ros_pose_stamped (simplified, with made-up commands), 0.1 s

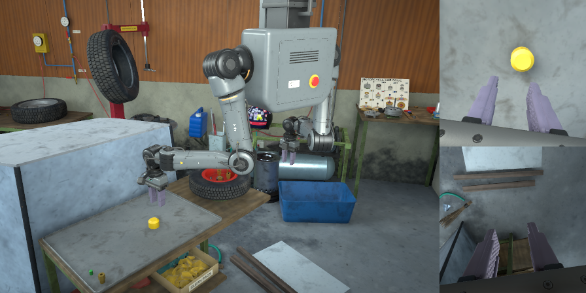R 299 -340 112, 1 0 -100, -98 -18 -1, 40. L 262 424 123, 0 0 -100, 95 33 0, 40. Base. Camera -940 876 837, 79 -50 -35, -54 -84 -1
right_pose: {position: {x: 0.2992, y: -0.3404, z: 0.1122}, orientation: {x: -0.767, y: 0.642, z: -0.004, w: 0.002}}
right_gripper: {position: 0.0405}
left_pose: {position: {x: 0.2617, y: 0.4238, z: 0.1234}, orientation: {x: 0.581, y: 0.814, z: 0.000, w: 0.003}}
left_gripper: {position: 0.0405}
base: {forward: 0.0000, left: 0.0000, turn_left: 0.000}

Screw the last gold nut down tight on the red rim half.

right_pose: {position: {x: 0.2991, y: -0.3404, z: 0.1121}, orientation: {x: -0.767, y: 0.642, z: -0.003, w: 0.001}}
left_pose: {position: {x: 0.2377, y: 0.4698, z: 0.1174}, orientation: {x: 0.462, y: 0.887, z: 0.000, w: -0.001}}
base: {forward: 0.0000, left: 0.0001, turn_left: 0.000}
